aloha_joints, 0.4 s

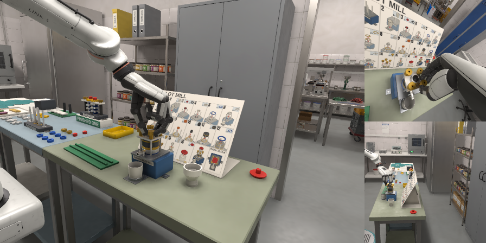R joints 17 -14 131 -37 36 35, 496 -168 166, 0 0 -100, 76 -65 1, 14, tips 21 50 175, 34 84 177, 8 85 176, -14 58 87, -30 57 78. Torso joints 514. Base. Camera 3 -631 371, 80 55 -25, 57 -82 5
[0.293, -0.252, 2.290, -0.654, 0.636, 0.605, 0.10, 0.021, 0.050, 0.175, 0.034, 0.084, 0.177, 0.008, 0.085, 0.176, -0.014, 0.058, 0.087, -0.030, 0.057, 0.078, 0.514, 0.000, 0.000, 0.000]

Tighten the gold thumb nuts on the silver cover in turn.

[0.244, -0.230, 2.266, -0.798, 0.746, 0.819, 0.00, 0.026, 0.087, 0.159, 0.030, 0.064, 0.170, 0.007, 0.068, 0.169, -0.014, 0.059, 0.081, -0.030, 0.058, 0.074, 0.514, 0.000, 0.000, 0.000]
